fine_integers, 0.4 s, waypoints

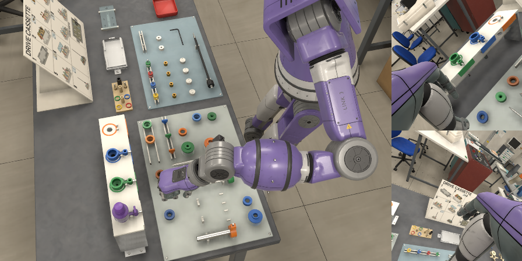R 355 3 480, 0 0 -100, 100 0 0, 96, tips 15 -12 123, 21 106 124, 4 106 125, -13 107 122. L 297 464 150, 2 3 -100, -100 -6 -2, 24, tips 15 -20 125, 15 -74 126, 6 -43 74, -10 -40 66. Base. Camera 191 944 1141, 6 -57 -82, -99 -11 0
35505,297,47987,22205,22217,-28,9600,1493,-1205,12306,2111,10565,12424,395,10632,12532,-1255,10668,12163,29652,46380,14960,-22626,21337,100,2403,1473,-1951,12489,1523,-7389,12572,646,-4317,7373,-983,-3992,6588,0,0,0

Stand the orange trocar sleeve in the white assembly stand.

35537,279,47966,22211,22220,-31,9600,1492,-1200,12307,2112,10562,12425,393,10631,12533,-1256,10666,12164,24166,47368,13521,-29783,12631,2108,2420,1479,-1956,12490,1520,-7397,12570,645,-4347,7299,-984,-3985,6587,-10,-3,1
